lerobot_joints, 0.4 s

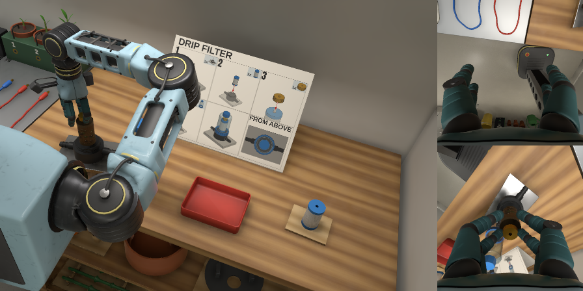R joints 107 10 -100 90 106 -83 35, 432 34 162, 0 0 -100, 74 67 0, 19, tips 18 -18 131, 19 18 131, -19 20 132, -19 -20 131. L joints 39 114 -17 138 -60 91 -53, 287 330 233, 0 0 -100, 0 -100 0, 112, tips 19 66 131, 19 -66 131, -19 -66 131, -19 66 131. Torso joints 626. Base. Camera -304 -441 896, 71 9 -69, 23 -97 11
{"right_j1.pos": 106.6, "right_j2.pos": 10.3, "right_j3.pos": -99.8, "right_j4.pos": 89.5, "right_j5.pos": 106.4, "right_j6.pos": -83.4, "right_j7.pos": 35.0, "right_grip.pos": 17, "right_thumb_x.pos": 18.4, "right_thumb_y.pos": -17.7, "right_thumb_z.pos": 130.9, "right_index_x.pos": 18.6, "right_index_y.pos": 17.7, "right_index_z.pos": 130.9, "right_middle_x.pos": -18.6, "right_middle_y.pos": 19.8, "right_middle_z.pos": 131.6, "right_ring_x.pos": -18.6, "right_ring_y.pos": -19.6, "right_ring_z.pos": 131.1, "left_j1.pos": 38.8, "left_j2.pos": 114.0, "left_j3.pos": -17.1, "left_j4.pos": 137.7, "left_j5.pos": -59.9, "left_j6.pos": 91.4, "left_j7.pos": -53.4, "left_grip.pos": 100, "left_thumb_x.pos": 18.6, "left_thumb_y.pos": 66.1, "left_thumb_z.pos": 131.0, "left_index_x.pos": 18.6, "left_index_y.pos": -66.1, "left_index_z.pos": 131.0, "left_middle_x.pos": -18.6, "left_middle_y.pos": -66.1, "left_middle_z.pos": 131.0, "left_ring_x.pos": -18.6, "left_ring_y.pos": 66.1, "left_ring_z.pos": 131.0, "t1.pos": 626.4, "forward.pos": 0.0, "left.pos": 0.0, "turn_left.pos": 0.0}

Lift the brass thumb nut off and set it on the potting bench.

{"right_j1.pos": 103.3, "right_j2.pos": 14.1, "right_j3.pos": -95.8, "right_j4.pos": 93.5, "right_j5.pos": 102.6, "right_j6.pos": -87.1, "right_j7.pos": -23.6, "right_grip.pos": 18, "right_thumb_x.pos": 18.4, "right_thumb_y.pos": -18.5, "right_thumb_z.pos": 131.0, "right_index_x.pos": 18.6, "right_index_y.pos": 17.8, "right_index_z.pos": 130.7, "right_middle_x.pos": -18.6, "right_middle_y.pos": 10.4, "right_middle_z.pos": 128.6, "right_ring_x.pos": -18.6, "right_ring_y.pos": -11.5, "right_ring_z.pos": 128.6, "left_j1.pos": 38.7, "left_j2.pos": 114.0, "left_j3.pos": -17.1, "left_j4.pos": 137.8, "left_j5.pos": -59.9, "left_j6.pos": 91.4, "left_j7.pos": -53.4, "left_grip.pos": 100, "left_thumb_x.pos": 18.6, "left_thumb_y.pos": 66.1, "left_thumb_z.pos": 131.0, "left_index_x.pos": 18.6, "left_index_y.pos": -66.1, "left_index_z.pos": 131.0, "left_middle_x.pos": -18.6, "left_middle_y.pos": -66.1, "left_middle_z.pos": 131.0, "left_ring_x.pos": -18.6, "left_ring_y.pos": 66.1, "left_ring_z.pos": 131.0, "t1.pos": 626.6, "forward.pos": -0.1, "left.pos": -0.1, "turn_left.pos": 0.0}
